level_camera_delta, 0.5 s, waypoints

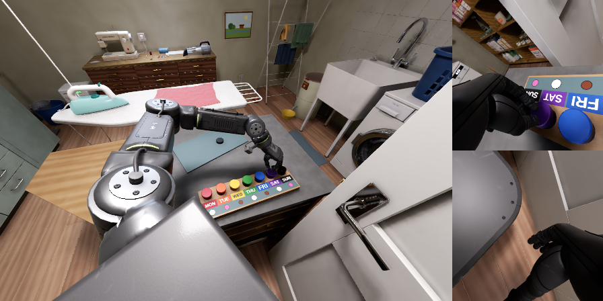R 166 1008 -281, -31 87 -39, 67 49 57, 81, tips 13 -10 103, 18 89 104, 3 90 105, -11 90 102, -24 88 86. L 182 500 377, 1 100 0, -93 1 36, 4, tips 13 -33 104, 21 -49 106, 5 -50 105, -8 -35 50, -18 -34 45. Base. Head 48 47. Camera 1364, 0 73 68, 100 0 0

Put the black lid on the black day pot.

R500500500500500500500t500500500i500500500r500500500 L368500642500451501544t500525500i499479499m500479500r500501505l501501505 B500500500
